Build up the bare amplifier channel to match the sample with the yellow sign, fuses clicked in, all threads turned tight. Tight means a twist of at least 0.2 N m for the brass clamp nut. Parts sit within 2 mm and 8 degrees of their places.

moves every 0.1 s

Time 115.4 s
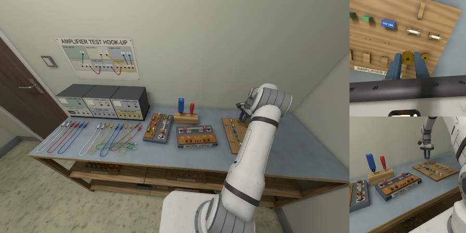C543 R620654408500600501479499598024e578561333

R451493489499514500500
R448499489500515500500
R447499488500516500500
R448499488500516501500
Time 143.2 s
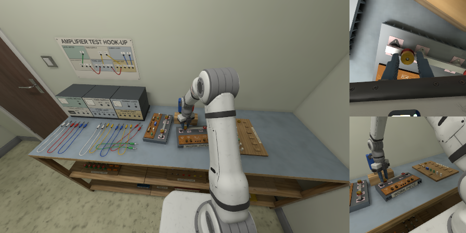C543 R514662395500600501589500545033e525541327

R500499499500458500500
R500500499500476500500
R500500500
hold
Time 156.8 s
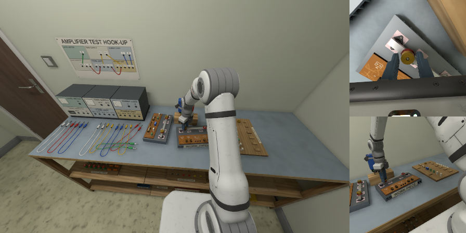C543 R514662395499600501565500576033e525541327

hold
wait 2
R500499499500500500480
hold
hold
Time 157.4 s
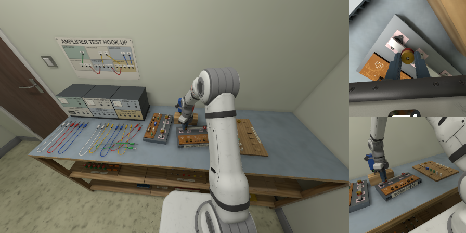C543 R514661395499600501565499576024e525540327

hold
hold
hold
R500500500500511500500
R500500500500530500500
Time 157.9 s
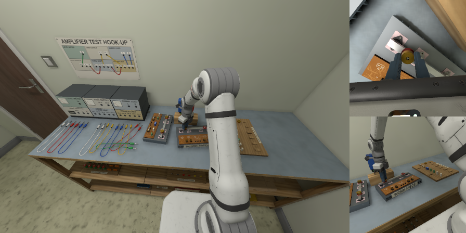C543 R514661395499600501575500567024e525540327

R500500500500544500500
R500500500500548500500
R500500500500548500500
R500500500500548500500
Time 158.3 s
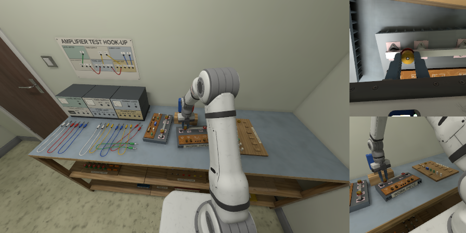C543 R514662395500600501600500501024e525540327

R500500500500549500500
R500500500500549500500
R500500500500548501500
R500500500500548501500
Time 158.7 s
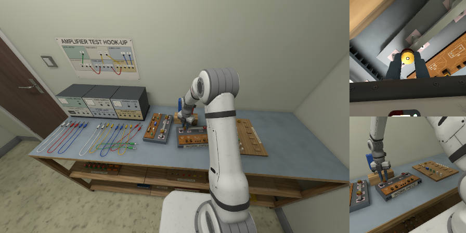C543 R514662395500600501575501434024e525541327

R500500500500538500500
R500500500500518500500
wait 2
R500500500500500500500
hold
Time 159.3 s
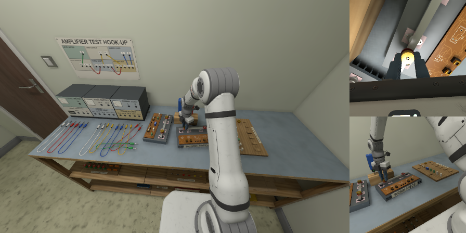C543 R514662395500600501556501417024e525541327

R500500500500500500510
hold
hold
hold
hold
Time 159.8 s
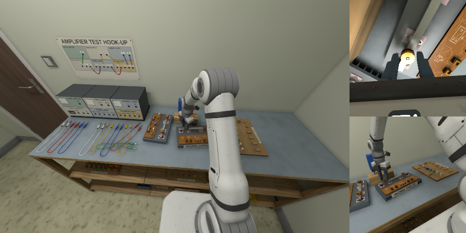C543 R514662395500600501556501417034e525541327

R500499500500487500500
R500500500500468500500
R500500500500456500500
R500500499500452500500
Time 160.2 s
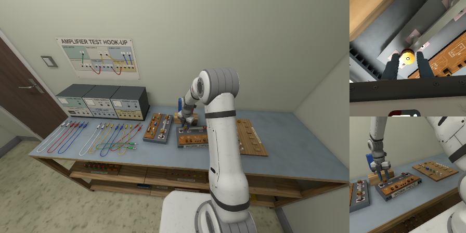C543 R514662395500600501584501446034e525541327

R500499499500451500500
R500499500500451500500
R500500500500452500500
R500500500500452500500
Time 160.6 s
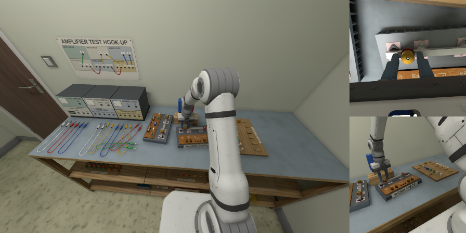C543 R514662395499600501599500517034e525540327

R500500500500452500500
R500500500500452500500
R500500500500464500500
R500500500500484500500
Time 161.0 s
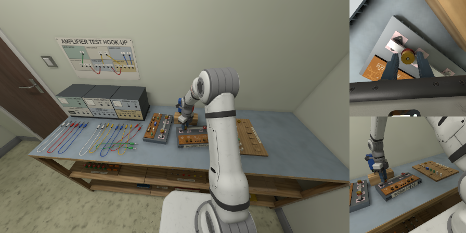C543 R514662395499600501568500574034e525541327

hold
hold
R500499500500500500480
hold
hold
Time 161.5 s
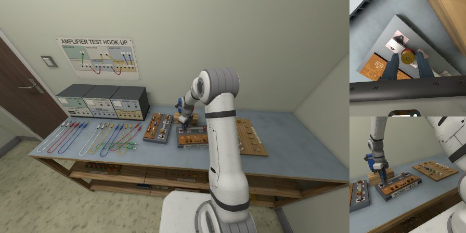C543 R514662395499600501565500576033e525541327

hold
hold
hold
R500500499500504500500
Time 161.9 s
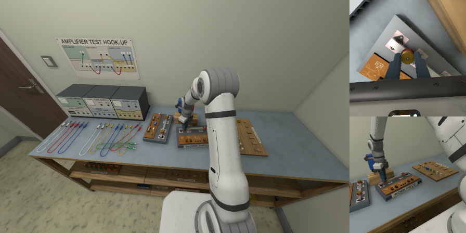C543 R514661395499600501565500576025e525541327

R500500499500522500500
R500500499500540500500
R500500499500547500500
R500500499500548500500
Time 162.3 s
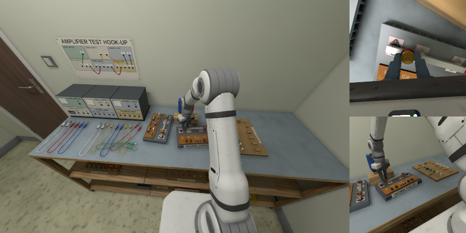C543 R514662395499600501594500535025e525540327

R500500499500549500500
R500500499500549500500
R500500499500549500500
R500500499500548500500
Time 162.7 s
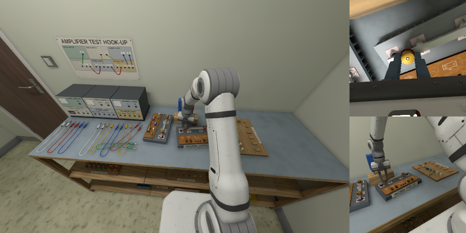C543 R514662395500600501593501463025e525540327

R500500499500548500500
R500500499500544500500
R500500499500526501500
R500500499500509501500
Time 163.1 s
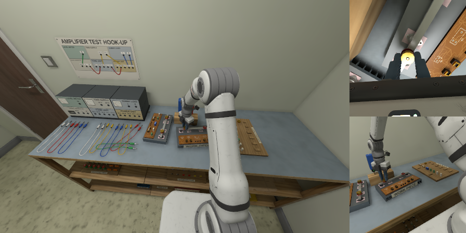C543 R514662395500600501557501418025e525540327

hold
hold
R500500499500499500510
R500500499500499500508
hold
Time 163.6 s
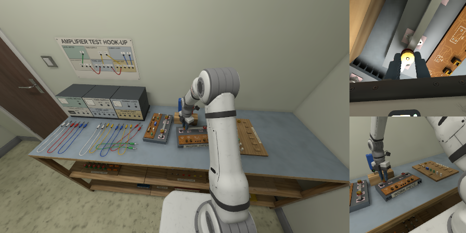C543 R514662395500600501556501417025e525540327

hold
R500500500500495500500
R500500501500478500500
R500499500500460500500
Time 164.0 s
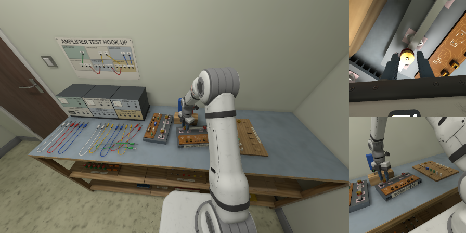C543 R514662395500600501567501426033e525540327

R500499500500452500500
R500500500500451500500
R500500500500452500500
R500500500500452499500
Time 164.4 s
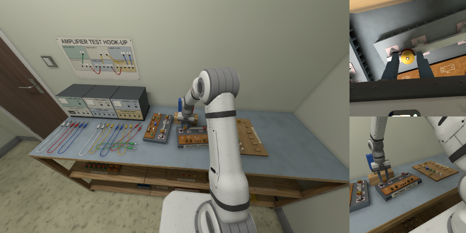C543 R514662395499600501599501489033e525541327

R500499500500451499500
R499500500500451500500
R500500500500452500500
R500500500500456500500
